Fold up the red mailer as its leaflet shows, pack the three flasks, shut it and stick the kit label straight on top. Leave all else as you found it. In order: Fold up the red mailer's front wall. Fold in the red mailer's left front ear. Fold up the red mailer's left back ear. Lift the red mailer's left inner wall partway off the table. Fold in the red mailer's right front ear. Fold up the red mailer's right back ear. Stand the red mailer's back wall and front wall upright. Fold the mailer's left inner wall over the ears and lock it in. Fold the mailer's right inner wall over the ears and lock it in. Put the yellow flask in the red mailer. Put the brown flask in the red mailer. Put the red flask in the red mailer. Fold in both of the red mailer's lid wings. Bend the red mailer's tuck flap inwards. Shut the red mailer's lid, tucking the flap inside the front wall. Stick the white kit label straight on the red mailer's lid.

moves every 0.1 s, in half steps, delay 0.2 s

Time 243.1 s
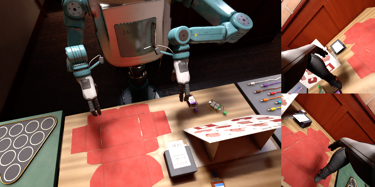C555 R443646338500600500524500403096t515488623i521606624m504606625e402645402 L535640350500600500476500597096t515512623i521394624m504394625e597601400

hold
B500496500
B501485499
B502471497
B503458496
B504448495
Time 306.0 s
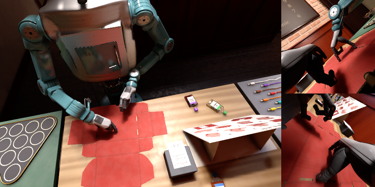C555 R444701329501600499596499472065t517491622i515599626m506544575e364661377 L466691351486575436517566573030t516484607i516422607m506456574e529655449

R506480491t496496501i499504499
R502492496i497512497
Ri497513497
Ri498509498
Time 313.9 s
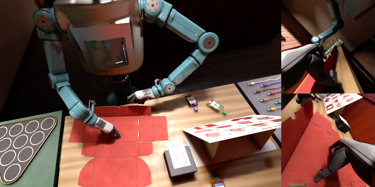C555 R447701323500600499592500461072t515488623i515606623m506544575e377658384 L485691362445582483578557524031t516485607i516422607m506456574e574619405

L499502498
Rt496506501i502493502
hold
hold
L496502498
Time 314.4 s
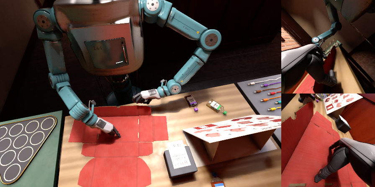C555 R447701323500600499592500461073t515488623i515606623m506544575e377658384 L488691363445582484579557522031t516485607i516422607m506456574e575618405

Ri502492503
L498500497
hold
hold
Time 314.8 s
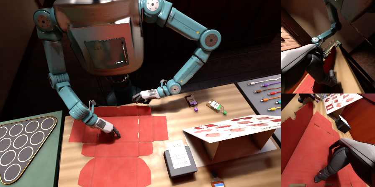C555 R447701323500600499592500460073t515488623i515606623m506544575e377658384 L487692363445582484579557522031t516485607i516422607m506456574e574618404

L509496476500512500500
Ri502492502 L518492452500522500500
Rt497507502 L522490440500526500500
L519488442500524500500
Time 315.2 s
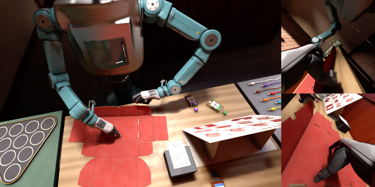C555 R447701323500600499592500460073t515488623i515606624m506544575e377658384 L488691360444582487580558517031t516485607i516422607m506456574e573617399

L499488437502522499500
Ri502490503 L475490436501520497500
Ri502488503 L450496448501516486500t499500499
Ri502487504 L433504466501510474500
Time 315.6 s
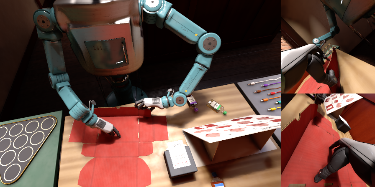C555 R447701323500600499592500461072t515488623i516606623m506544575e377658384 L490688348443582497582557504031t517485607i516422607m506456574e566615386

Ri501485504 L425514485500504465500t498500499
Ri501484504 L426526498499502463500t498500500
L433534513499500463500
L441538522499500463500
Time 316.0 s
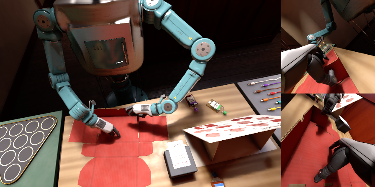C555 R447701323501600499592499461072t515488623i515605624m506544575e377658384 L475691342463593501593537498031t515485607i516422607m506456574e556610373

L456538527500500465500
L472532527498500471500
L489520516500500484500t501500500
L498508504
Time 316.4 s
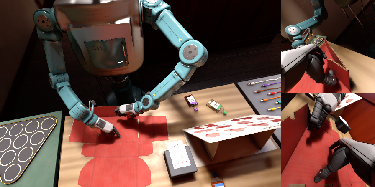C555 R447701323501600499592499461072t515487623i515604624m506544575e377658384 L466699347487599500599513498031t515485607i516422607m506456574e541602361

hold
L501500495t502500500
L516494469500498512500
L536488436500496523500
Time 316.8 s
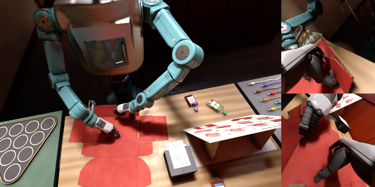C555 R447701323501600499592499461072t515487623i515604624m506544575e377658384 L466699348489599500599511497030t515484607i516422607m506456574e540601360

L555488420501490521500
L557490416500482512500
L556492419499480503500
L560498422500482496500t499500500
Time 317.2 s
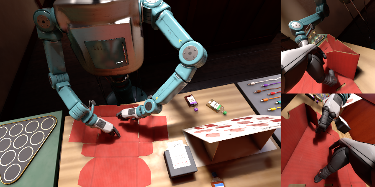C555 R447701323501600499592499461071t515487623i515603624m506544575e377658384 L474697335477597499597523503030t516484607i516422607m506456574e549607366

Rt498508502 L560500422500482493500
L560502422502482492500
L561508423502482492500
L558516425500480493500
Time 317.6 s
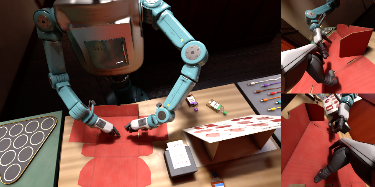C555 R447701323501600499592499461071t515487623i515603624m506544575e377658384 L489696317481598496596520518030t516484607i516422607m506456574e548607366

L548530433500482496500
L540540446501484497500
L522530468501490497500
L509512488
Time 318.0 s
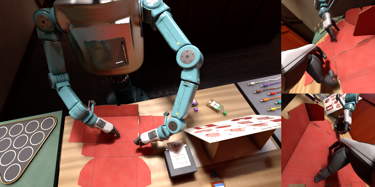C555 R447701323501600499592499461071t515487623i515603624m506544575e377658384 L499700304484599495594517529030t516484607i516422607m506456574e541615364

hold
hold
hold
hold
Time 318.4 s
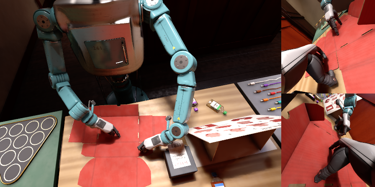C555 R447701323501600499592499461071t515487623i515603624m506544575e377658384 L501702302485599495594516532030t516484607i516422607m506456574e540616364

L502502499
hold
Rt498509502
hold
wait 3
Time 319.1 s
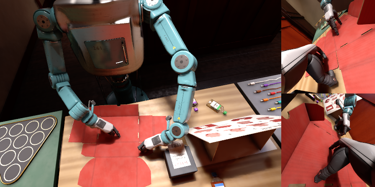C555 R447701323501600499592499461072t515487623i515603624m506544575e377658384 L501702302485599495594516532030t516484607i516422607m506456574e540616364

hold
hold
Rt498510502
hold
hold
Rt498509502
Rt498508502
hold
Rt498507501
hold
hold
Rt498506501 L501504497
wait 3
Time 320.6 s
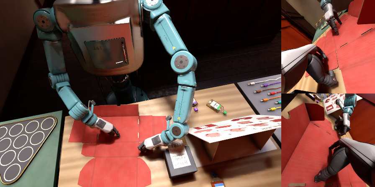C555 R447701323501600499592499461071t515487622i515603624m506544575e377658384 L501703302485599495594516532030t516484607i516422607m506456574e540616364

hold
hold
hold
hold
hold
hold
hold
hold
hold
hold
hold
hold
Ri500486503
hold
Rt497505501
hold
hold
Ri501487503
hold
hold
hold
hold
Ri502487503
hold
hold
hold
hold
hold
hold
Ri501487503
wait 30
Rt498506501
hold
hold
Rt498506500
hold
hold
Rt496506501
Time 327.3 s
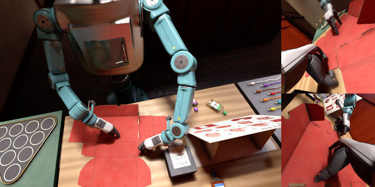C555 R447701323501600499592499461071t515487622i516603624m506544575e377658384 L501703302485599495594516532030t516484607i516422607m506456574e540616364

Rt497506501
hold
hold
Ri500487503
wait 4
Ri501487503
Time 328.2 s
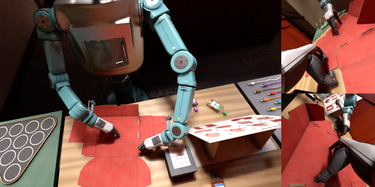C555 R447701323501600499592499461072t515487622i515603624m506544575e377658384 L501703302485599495594516532030t516484607i516422607m506456574e540616364

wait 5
Rt498506501 L501502497500490500500
L502504499500478500500
Ri501487503 L502506499500474500500
L502506499501476502500
Ri502487503 L499508498500486504500
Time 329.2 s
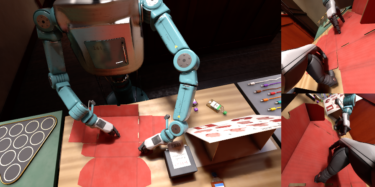C555 R447701323501600499592499461072t515487622i515603624m506544575e377658384 L502703302486599493588516545030t516484607i516422607m506456574e544614365

L496512498497494507500
L492508498495498508500
L490504499495500508500
L487504498496502509500
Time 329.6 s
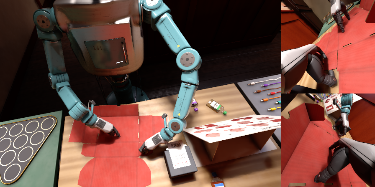C555 R447701323501600499592499461072t515487622i516603624m506544575e377658384 L501704302483598490585520549030t515484607i516422607m506456574e546616367

L488504500495502510500
L489500502494502513500t501500500
Ri501487503 L489496502492500517500
L490488503489500521500t503499500
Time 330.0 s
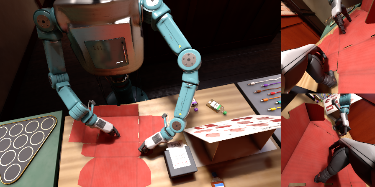C555 R447701323501600499592499461072t515487622i516603624m506544575e377658384 L500703302477596486584527548032t514485607i516422607m506456574e547619369

L492482507490500522500
L490478506488502523500t504498499
L487474506488502523500
L484472505487500524500t505497499
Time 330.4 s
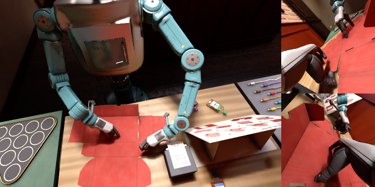C555 R447701323501600499592499461072t515487622i516603624m506544575e377658384 L500698302462590477578544544032t514486608i516422607m506456574e551623374

L481472504488500526500
L476474503486502527500
L478474499487500524500t501500500
L475472497489500521500t498501500
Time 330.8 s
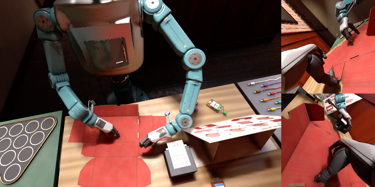C555 R447701323501600499592499461072t515487622i516603625m506544575e377658384 L495691303447579469569562538029t518483607i516422607m506456574e553627379

L468474494492500514500
L461490493498500504500
L461504493505500492500
L456508494512504481500
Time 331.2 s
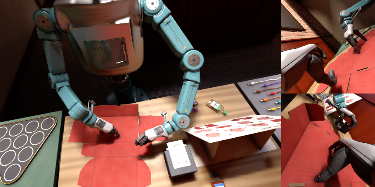C555 R447701323501600499592499461072t515487622i516603625m506544575e377658384 L489687302441573466564568536030t516484607i516422607m506456574e552629380

L454504493516508472500
L458506493514510473500
L464508494511508479500
Ri500487503 L466510497510508482500
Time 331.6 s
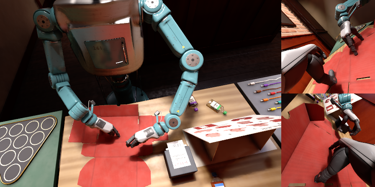C555 R447701323501600499592499461072t515487622i516603625m506544575e377658384 L481689301453585476576553538030t516484607i516422607m506456574e549623373

L466512497508508483500
L469516495508508483500
L471522494507508481500
L471524494507508481500
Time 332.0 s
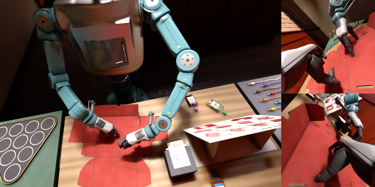C555 R447701323501600499592499461072t515487622i515603625m506544575e377658384 L473692301464592485585539536030t516484607i516422607m506456574e542618366

L470526497507508481500
Ri501487503 L470536497511508475500
L473546498510508470500
L481540495507506477500
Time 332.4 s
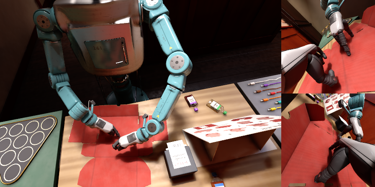C555 R447701323501600499592499461072t515487622i515603625m506544575e377658384 L468699301479597493592522533030t516484607i516422607m506456574e530615360

L491528496504502488500
L496514498
hold
Rt499506501
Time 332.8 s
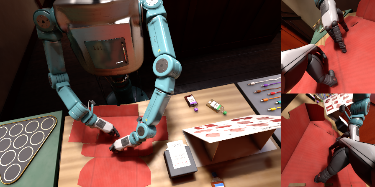C555 R447701323501600499592499461071t515487622i515603625m506544575e377658384 L466703301487599496594514532030t516484607i516422607m506456574e521615357

L504498500499500503500
L523468500497504511500
L547436504495508519500
L572438510494512518500
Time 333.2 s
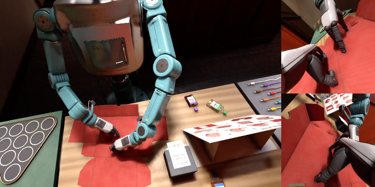C555 R447701323501600499592499461071t515487622i515603625m506544575e377658384 L468701302484599495594517531030t516484607i516422607m506456574e525614358

Ri501487503 L585462521496516512500
L581484542500514504500
L574496560502510499500
L573506566501508495500
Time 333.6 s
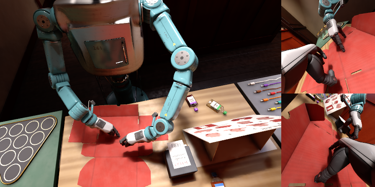C555 R447701323501600499592499461071t515487622i515603625m506544575e377658384 L485691309474596494594526520030t516484607i516422607m506456574e543609363

L576514559503506493500
L581518552505504492500
L586522546503504493500
L589524542502504492500
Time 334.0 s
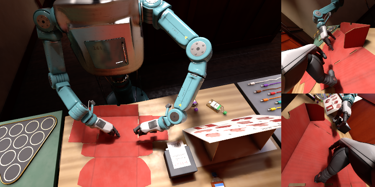C555 R447701323501600499592499461071t515487622i515603625m506544575e377658384 L500693320478598496596522517030t516484607i516422607m506456574e556605371

L586526541502502492500
L574536533503502493500
L556546527502502496500
L531534512
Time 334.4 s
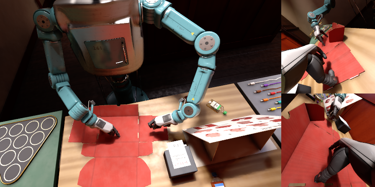C555 R447701323501600499592499461071t515487622i515603625m506544575e377658384 L519700330484599497597517515030t516484607i516422607m506456574e564606379

L511514503
hold
hold
hold
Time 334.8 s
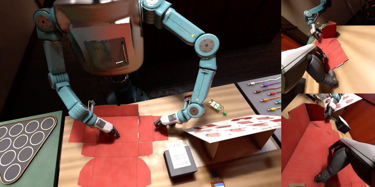C555 R447701323501600499592499461071t515487622i515603625m506544575e377658384 L522703331484599497598516515030t516484607i516422607m506456574e564609380

hold
hold
hold
hold
hold
hold
Rt498506501
hold
hold
hold
hold
hold
hold
hold
hold
hold
hold
hold
hold
hold
Ri501487503
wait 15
Ri502487503
hold
hold
hold
hold
hold
hold
hold
Ri501487503
hold
hold
hold
hold
hold
hold
hold
Ri501487503
Ri500487503
hold
hold
hold
Ri501488502
hold
hold
Ri501487503
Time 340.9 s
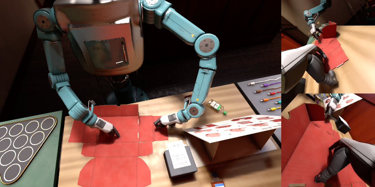C555 R447701323501600499592499461072t515487622i515603624m506544575e377658384 L522703331484599497598516515030t516484607i516422607m506456574e564609380

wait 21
Ri502487503
Rt499506501
hold
L498500497
Ri501487503 L483490480501492502500
L462478457499482503500
L450478437499474505500
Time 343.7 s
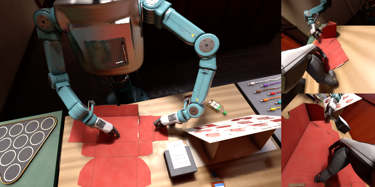C555 R447701323501600499592499461072t515487622i516603625m506544575e377658384 L521702330484599497597517517030t516484607i516422607m506456574e564608380

Rt498506501 L448488426499470505500
L448498422499472505500
L450504421498474504500
L454516425498476504500
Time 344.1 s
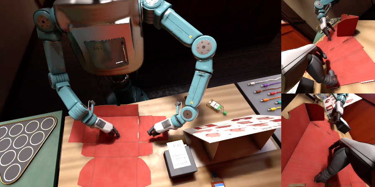C555 R447701323501600499592499461071t515487622i516603625m506544575e377658384 L508698313481598492590521538030t516484607i516422607m506456574e558609374

L460526433497480507500
L471528457495488508500
L487522482495494508500
L495512496494498509500
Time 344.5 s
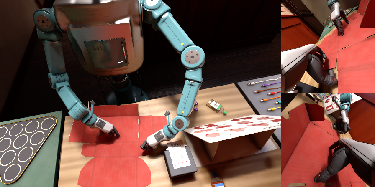C555 R447701323501600499592499461071t515487622i516603625m506544575e377658384 L501702302478597488584525547030t516484607i516422607m506456574e548617369

L492504498493500511500
L490504499493500511500
L491502501493502511500
L494498501490502518500
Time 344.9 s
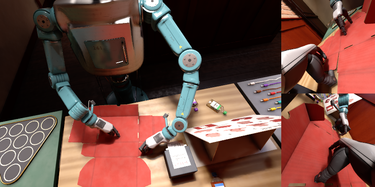C555 R447701323501600499592499461071t515487622i516603625m506544575e377658384 L500702301471594483582534547030t516484607i516422607m506456574e548621371

L495490503488500526500
Ri500487503 L495484503484500531500
L492478502482502532500
L489474502484500528500
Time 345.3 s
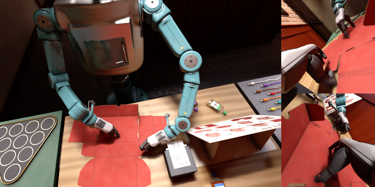C555 R447701323501600499592499461071t515487622i515602625m506544575e377658384 L499700302458587475576549543031t515485607i516422607m506456574e549627376

L482470501487500524500
L471468502491502520500t502499500
Ri502488502 L461472501494502513500t503499500
L462482499
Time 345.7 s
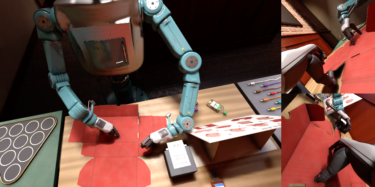C555 R447701323501600499592499461071t515487622i514602625m506544575e377658384 L497693302444576467566565538031t513485607i516422607m506456574e550630379

L480494498t503500500
Ri502488503
hold
hold
